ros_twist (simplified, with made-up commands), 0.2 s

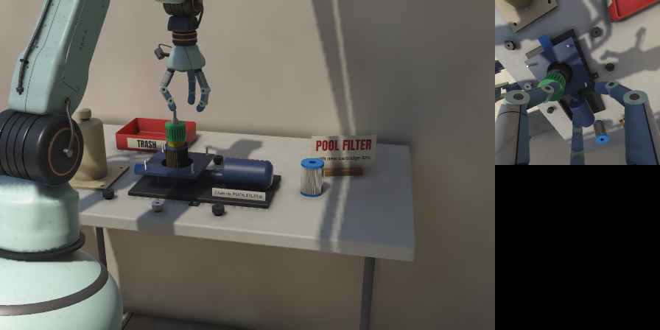R 506 36 961, 1 0 -100, 75 -66 1, 60, tips 0 -38 147, 34 19 146, -33 19 146. Base. Camera -736 -735 1389, 83 41 -38, 44 -90 -1

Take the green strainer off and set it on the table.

twist: {linear: {x: -0.169, y: 0.022, z: 0.055}, angular: {x: 0.00, y: 0.00, z: 0.00}}
gripper: {position: 0.061}
thumb: {thumb_x: 0.000, thumb_y: 0.000, thumb_z: 0.000}
index: {index_x: 0.000, index_y: 0.000, index_z: 0.000}
middle: {middle_x: 0.000, middle_y: 0.000, middle_z: 0.000}
cmd_vel: {linear: {x: 0.000, y: 0.000}, angular: {z: 0.00}}
